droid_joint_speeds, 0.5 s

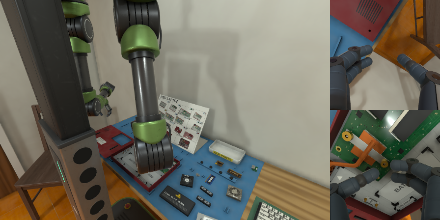R joints -58 -32 112 -13 -40 -160, 216 -35 39, 0 0 -100, -71 -71 0, 16, tips 0 -18 130, 12 16 130, -12 16 131. L joints 43 -12 110 -39 -87 -105, 265 489 108, 0 0 -100, -50 87 0, 42, tips 0 30 146, 12 -29 146, -12 -29 147. Torso joints 760. Base. Camera -245 -623 652, 68 61 -41, 67 -74 0

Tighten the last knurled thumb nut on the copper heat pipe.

[0.00, 0.03, -0.10, -0.02, 0.07, 0.03, 0.89, 0.000, 0.002, 0.000, 0.000, -0.002, -0.001, 0.000, -0.004, 0.000, 0.00, 0.00, 0.00, 0.00, 0.00, 0.00, 0.67, 0.000, 0.000, 0.000, 0.000, 0.000, 0.000, 0.000, 0.000, 0.000, 0.000, 0.000, 0.000, 0.000]
